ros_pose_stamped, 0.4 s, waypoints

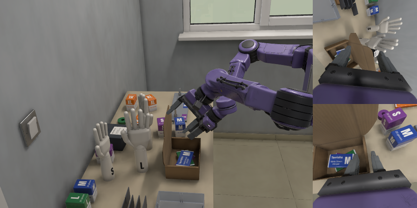R 583 -100 94, 71 -1 -71, -1 -100 1, 37. L 618 98 281, 67 0 -74, 68 -40 62, 80. Base. Camera 507 1106 896, 16 -87 -47, -99 -15 -6
right_pose: {position: {x: 0.5828, y: -0.1004, z: 0.0938}, orientation: {x: 0.924, y: -0.002, z: 0.383, w: 0.005}}
right_gripper: {position: 0.0367}
left_pose: {position: {x: 0.6181, y: 0.0981, z: 0.2808}, orientation: {x: 0.781, y: 0.510, z: 0.302, w: 0.198}}
left_gripper: {position: 0.0801}
base: {forward: 0.0000, left: 0.0000, turn_left: 0.000}

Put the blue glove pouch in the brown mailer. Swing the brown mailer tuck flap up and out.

right_pose: {position: {x: 0.5828, y: -0.1002, z: 0.0941}, orientation: {x: 0.924, y: -0.001, z: 0.384, w: 0.005}}
left_pose: {position: {x: 0.6304, y: 0.0342, z: 0.2548}, orientation: {x: 0.671, y: 0.661, z: 0.235, w: 0.238}}
